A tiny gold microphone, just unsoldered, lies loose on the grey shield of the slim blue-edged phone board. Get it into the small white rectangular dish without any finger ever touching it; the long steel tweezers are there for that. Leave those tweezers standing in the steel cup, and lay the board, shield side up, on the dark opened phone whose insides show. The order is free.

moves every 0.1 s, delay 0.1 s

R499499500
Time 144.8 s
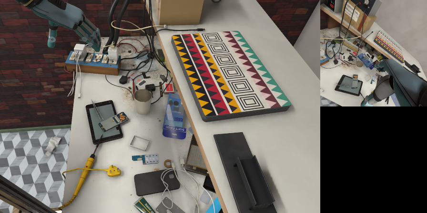C549 R447603392500600500599500514096t515488623i521606624m504606625r487607622l472604602e405520297

hold
Ri501500500r500489501l500498501
Ri502500500m501500500r500458494l502476507
Rm502500500r502436467l506446496
Rm502500500r503448447l507438468
Ri501500500r502475456l504461454
Rl502488462
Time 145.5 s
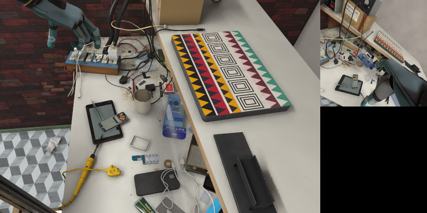C549 R447603392500600500599500514096t515488623i523606624m506606625r489543592l477551599e405520297

hold
Ri500498501r500501495l501500494
R501509497500502500500t500504501i500493501m500496500
R504523495500505500500t500507501i500490501m500493500l500500499
R508541492500509500500t500510501i500489500m500490500
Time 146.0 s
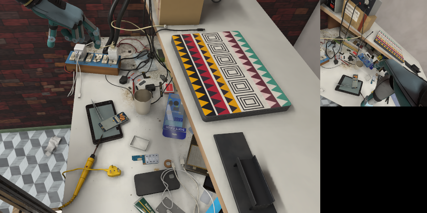C549 R447603392500600500599500514096t515488623i524603625m506606625r490540567l479539560e405520297

R511554491500513500500t500510501i500490500m500489500
R513563489500515500500t500511500i500490500m500489500
R513566488500516500500t500511500i500489500m500489500
R513567488500516499500t500511500i500489500m500489500
R513568488500516499500t500511500i500489500m500489500
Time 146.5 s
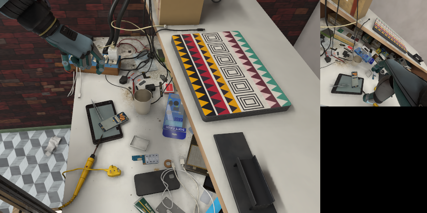C549 R451624389500600500600500497068t515505624i523585626m506589625r490540567l479539560e407522307

R513568488500515499500t500511500i500489500m500489500
R513567488500515500500t500510500i500489500m500489500
R513563488500515500500t500510500i500489500m500489500
R511558489500514500500t500510500i500494500m500489500
R510549491500511500500t500509500i500496500m500495500
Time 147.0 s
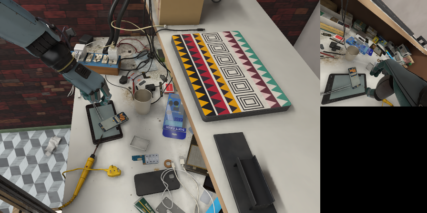C549 R457652384500600500597500476035t515520625i524568626m506572625r490540567l479539560e410530326

R508539492500509500500t500504500m500496500
R505526495500506500500t500500499m500499500
Rt500506498i500496499m500495499r500500498l500500499
Rt500502500i500500499m500499500r500500499l501500500
R500500499t500504499i500498499m500498499
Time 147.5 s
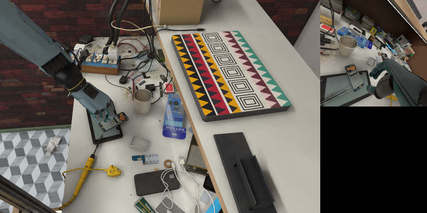C549 R460667381500600500593500464021t515528624i524564626m506565625r490540566l479539560e412538338

Rt501509498i499496499m500496498r500500498l500500498
Rt500499501i500501501m500501501r500500501l500500501
Rm500502501r500500501l500500501
hold
R499499499
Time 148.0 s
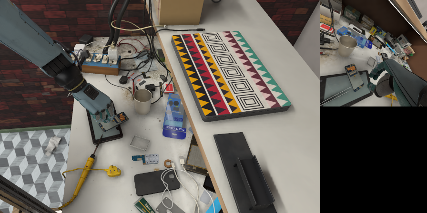C549 R460668381500600500593500464016t515532624i523563625m506563625r490540566l479539560e412538338

R499498499t500499500
hold
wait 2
R498500501501499500500
R495502508501491500500
R492505517500482500500
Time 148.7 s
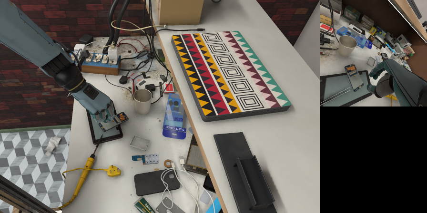C549 R460667381500600500593500464020t515529625i523564626m506564625r490540566l479539560e412538338

R488509526500471499500
R485511533500465499500
R482513537500461500500
R481513538500460500500
R482512535500462500500
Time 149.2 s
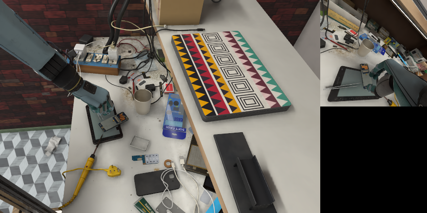C549 R456671392500600500600500500020t515529625i523564626m506564625r490540566l479539560e409539341

R484510531501466500500
R487508525501472500500
R490507519500478500500
R494504511500486500500
hold
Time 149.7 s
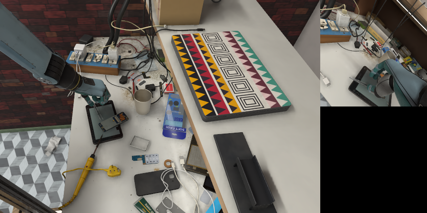C549 R450675404500600499590500544020t515529625i523564626m506564625r490540566l479539560e407542344

hold
R499499500
hold
hold
R499500500t500502500i500499500m500499500
R498502499
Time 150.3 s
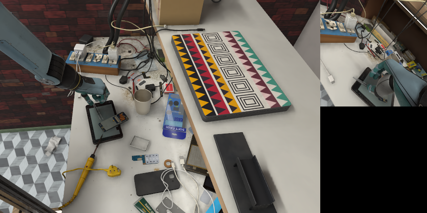C549 R449676406500600500587500549020t515529625i523564626m506564625r490540566l479539560e407542345

R497504499
R497505498
R497505498
R497505498
R497505498
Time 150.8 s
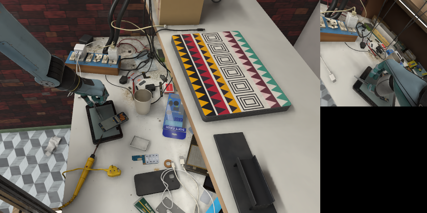C549 R449678405500600500587500549017t515531625i523563626m506563625r490540566l479539560e407543346

R497505499
R498505499
R499505499
R500505499
R500504499
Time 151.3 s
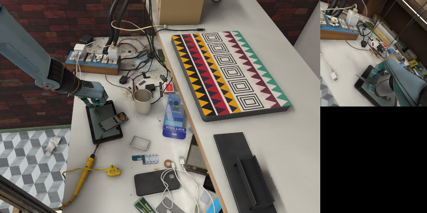C549 R448680405500600500587500549017t515531625i523563626m506563625r490540566l479539560e407545348

R499504500
R499503500
R499503500
R500503499
R500503499
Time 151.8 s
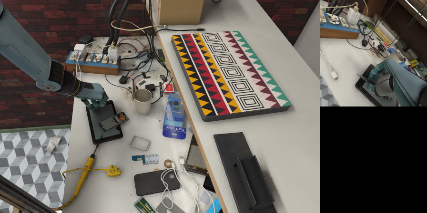C549 R448682405500600500587500549017t515531625i523563626m506563625r490540566l479539560e408546349

R500503499
R500503499
R500503499
R500503500
R499503500
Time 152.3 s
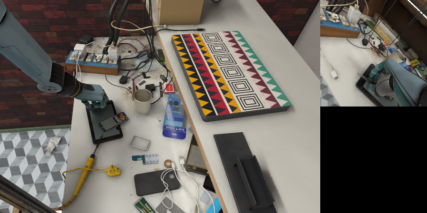C549 R448684405500600500587500549017t515531625i523563626m506563625r490540566l479539560e408547350

R499503500
R499503499
R500503499
R500503499e499502502
R499499499
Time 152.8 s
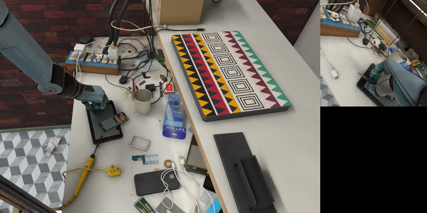C549 R448685405500600500587500549017t515531625i523563626m506563625r490540566l479539560e409548351

hold
hold
Rt499499500
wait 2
R500499499
Rt500502500i500498500m500498500
Rt500505500i500494500m500495500
hold
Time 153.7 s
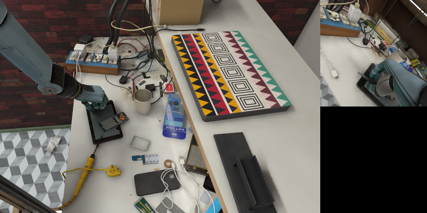C549 R448685405500600500587500549017t515531624i523562626m506563625r490540566l479539560e408548351

Rt500505500i500494500m500495500
Rt500505500i500494500m500495500
Rt500505500i500494500m500495500
Rt500501500m500495500
Rt500503499i500497499m500499499
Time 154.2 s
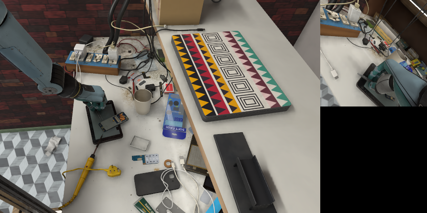C549 R448685405500600500587500549003t515537625i524554626m506556626r490540566l479539560e408548351

Rt501507497i499496498m500498498r500500498l500500498
Rt501508497r500500497
Rl501500497
Rm500497499r500500497l501501497
R500498500t501506499r500500497
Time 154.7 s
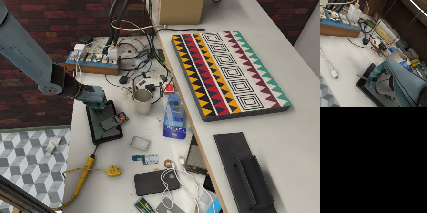C549 R448685405500600500587500549000t515539624i524552626m506555625r490540564l479539558e408548351

R500496500r500500497l500500498
R499493500500499500500l500501498
R499489499500493500500
R498487498500486500500r500501498
R498489498501476500500
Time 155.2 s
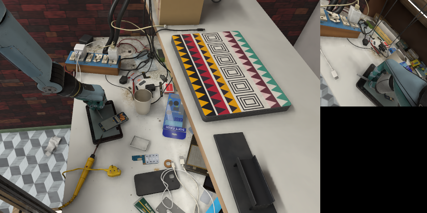C549 R448684405500600499586500551000t515539625i524553626m506554625r490540560l479540554e408547350

R497493498501468500500
R496497497501464501500
R496498497500463501500e567496476
R495498497500462501500e575501472
R496498498501461501500e582507468
